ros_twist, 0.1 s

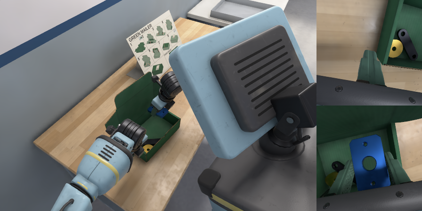R 543 -94 133, 33 2 -94, 2 -100 -1, 54. L 478 128 120, 21 -10 -97, -1 -100 10, 0. Base. Camera 150 348 834, 44 -49 -75, -75 -66 0

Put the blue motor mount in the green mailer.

right_twist: {linear: {x: 0.016, y: -0.001, z: -0.184}, angular: {x: 0.00, y: 0.00, z: 0.00}}
right_gripper: {position: 0.044}
left_twist: {linear: {x: 0.000, y: 0.000, z: 0.000}, angular: {x: 0.00, y: 0.00, z: 0.00}}
left_gripper: {position: 0.000}
cmd_vel: {linear: {x: 0.000, y: 0.000}, angular: {z: 0.00}}
